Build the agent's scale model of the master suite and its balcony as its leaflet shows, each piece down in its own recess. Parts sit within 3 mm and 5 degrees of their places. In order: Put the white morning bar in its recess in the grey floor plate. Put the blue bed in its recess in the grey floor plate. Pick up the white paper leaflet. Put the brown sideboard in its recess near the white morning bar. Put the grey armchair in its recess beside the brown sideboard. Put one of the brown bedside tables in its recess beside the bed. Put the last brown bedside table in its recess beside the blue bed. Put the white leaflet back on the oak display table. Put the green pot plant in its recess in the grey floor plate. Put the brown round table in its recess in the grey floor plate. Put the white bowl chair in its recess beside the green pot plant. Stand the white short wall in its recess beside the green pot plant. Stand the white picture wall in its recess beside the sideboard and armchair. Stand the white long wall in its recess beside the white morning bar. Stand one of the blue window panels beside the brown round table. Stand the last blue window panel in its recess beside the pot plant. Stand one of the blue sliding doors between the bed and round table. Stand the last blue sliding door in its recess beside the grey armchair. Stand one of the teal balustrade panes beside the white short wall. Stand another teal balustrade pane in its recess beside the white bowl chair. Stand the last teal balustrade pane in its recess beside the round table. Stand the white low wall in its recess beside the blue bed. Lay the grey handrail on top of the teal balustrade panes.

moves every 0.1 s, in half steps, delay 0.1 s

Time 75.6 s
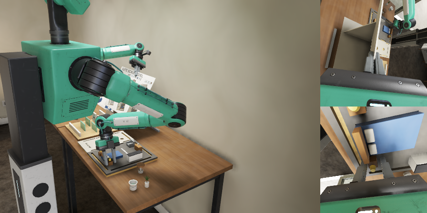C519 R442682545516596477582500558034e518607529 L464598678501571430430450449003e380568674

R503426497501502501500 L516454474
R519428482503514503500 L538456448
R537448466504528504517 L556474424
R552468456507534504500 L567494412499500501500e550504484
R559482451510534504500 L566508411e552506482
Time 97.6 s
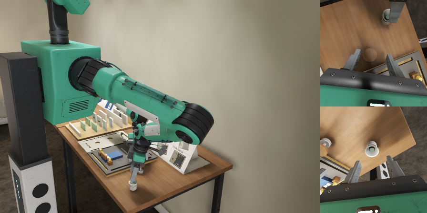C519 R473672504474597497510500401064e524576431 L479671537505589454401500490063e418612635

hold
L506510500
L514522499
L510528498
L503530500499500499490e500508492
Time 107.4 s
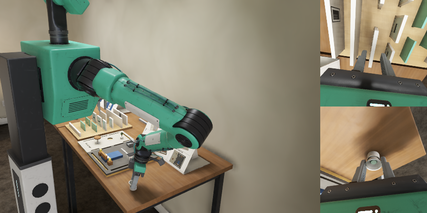C519 R474684504474597497510500401036e525582435 L403664690500600500419500441034e319573668

L500498497
L501498496
hold
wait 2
R499490499
R499472499
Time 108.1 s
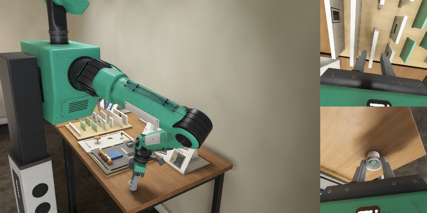C519 R474684504474597497510500401036e525582435 L403664689500600500419500441034e319573668

R497440506503500500500e499468483
R494412516506500500500e498460482
R483408536506500500500e506478500
R473422559506502500500e521506533
R465448582506500503500e537532575
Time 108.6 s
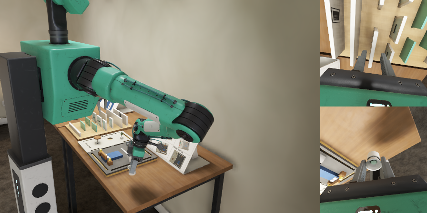C519 R471663512475597502509504401036e527576435 L403664689500600500419500441034e319573668

R461474595506500503500e541550606
R459494601507500501500e536558620
R457506602507500501500e526560625
R457508599507500501500e513556624
R457508599507500501500e503552620
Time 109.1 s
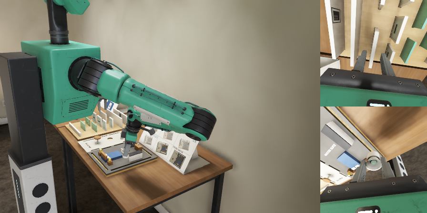C519 R459661540473596506510509401036e535592467 L403664689500600500419500441034e319573668

R457508599507502498500e495550618
R457510599507502498500e487544614
R457508602507500501500e482538608
R459508601507500501500e476532603
R460510599507500501500e471528599
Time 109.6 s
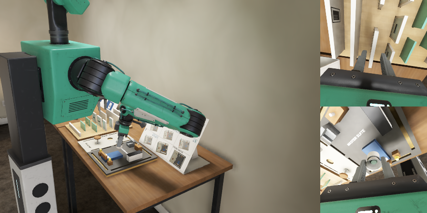C519 R447664569473596512509515402036e530603499 L403664689500600500419500441034e319573668

R460508599508500500500e468524593
R460508599508500500500e463522591
R460508599507500501500e458518587
R460508599507500501500e454516582
R459510598508502500500e452514578
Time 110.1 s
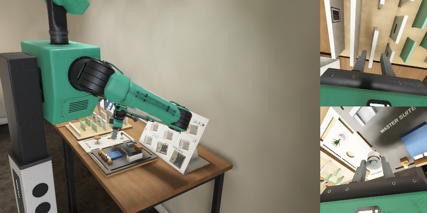C519 R436666597472595517509520403036e519609524 L403664689500600500419500441034e319573668

R463512591508502500500
R468514582507500501500
R477516558506500500500
R486516533
R495510514503500500500
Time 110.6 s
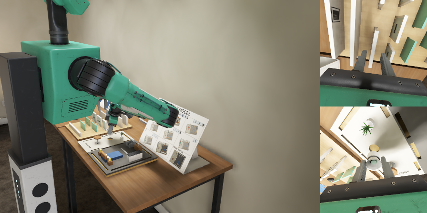C519 R427671617473594522509525404036e508612538 L403664690500600500419500441034e319573668

hold
hold
hold
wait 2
R501498496
R503498494
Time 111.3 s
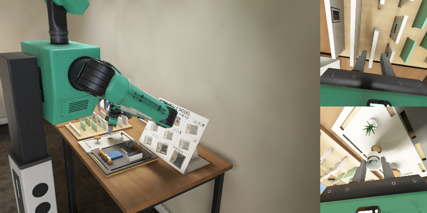C519 R427671618472593522509526404036e508613538 L403664689500600500419500441034e319573668

hold
hold
L500498497
hold
R500506497
R500522497499500501500
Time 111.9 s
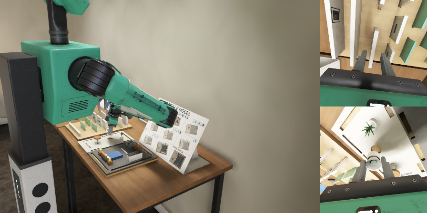C519 R428672617472594522509526404036e508613538 L403664689500600500419500441034e319573668

R501528496
R501522496
R500514497
R500510497
R500508497
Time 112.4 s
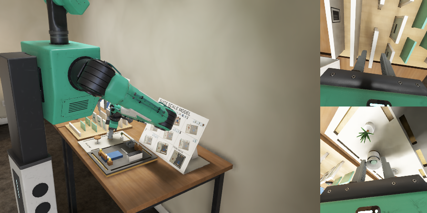C519 R428678617472593522509525404036e506616537 L403664689500600500419500441034e319573668

R500504494
R501502493
R501502493
R503504494493500499500e496492513
R503508497480500498500e486486533
